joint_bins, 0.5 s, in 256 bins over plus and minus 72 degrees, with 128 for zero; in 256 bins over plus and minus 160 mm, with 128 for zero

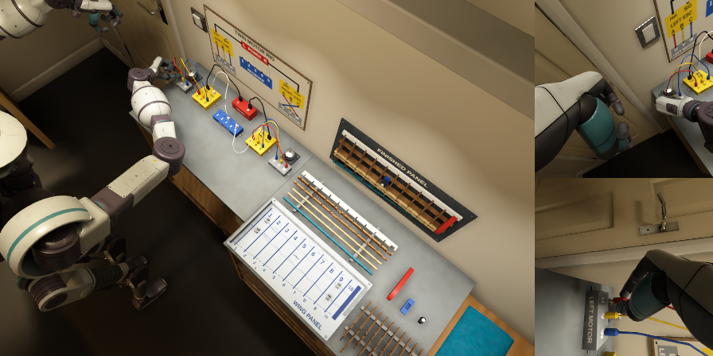R joints 89 -10 -86 64 1 -60 26, 841 355 60, 68 -32 -66, 55 82 18, 0, tips 21 46 153, 24 73 155, 9 55 80. L joints 100 80 -59 107 76 -73 27, 688 497 335, 0 -1 -100, -100 0 0, 6, tips 24 -39 133, 27 -78 135, 9 -54 92. Torso joints 470. Base. Camera 286 -821 1421, 30 31 -90, 70 -71 -1

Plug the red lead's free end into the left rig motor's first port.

128 128 128 127 127 128 128 0 128 128 128 128 128 128 128 128 128 128 128 128 128 128 128 128 13 128 128 128 128 128 128 128 128 128 128 128 128 128
